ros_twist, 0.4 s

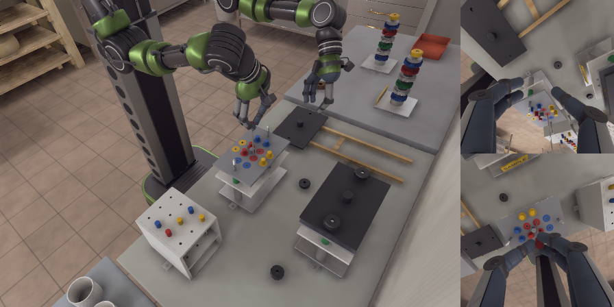R 594 -122 298, -1 -4 -100, -27 -96 4, 2, tips 0 -10 145, 12 8 146, -12 10 146. L 667 85 254, -9 -20 -98, 81 -58 4, 43, tips 0 31 145, 12 -29 147, -12 -29 146. Base. Camera 952 -577 800, -49 48 -73, 77 64 -9

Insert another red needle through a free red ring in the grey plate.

right_twist: {linear: {x: 0.002, y: 0.000, z: -0.131}, angular: {x: 0.00, y: 0.01, z: 0.00}}
right_gripper: {position: 0.000}
right_thumb: {thumb_x: 0.000, thumb_y: 0.000, thumb_z: 0.000}
right_index: {index_x: 0.000, index_y: 0.000, index_z: 0.000}
right_middle: {middle_x: 0.000, middle_y: 0.000, middle_z: 0.000}
left_twist: {linear: {x: 0.000, y: 0.000, z: 0.000}, angular: {x: 0.00, y: 0.00, z: 0.00}}
left_gripper: {position: 0.044}
left_thumb: {thumb_x: 0.000, thumb_y: 0.000, thumb_z: 0.000}
left_index: {index_x: 0.000, index_y: 0.000, index_z: 0.000}
left_middle: {middle_x: 0.000, middle_y: 0.000, middle_z: 0.000}
cmd_vel: {linear: {x: 0.000, y: 0.000}, angular: {z: 0.000}}
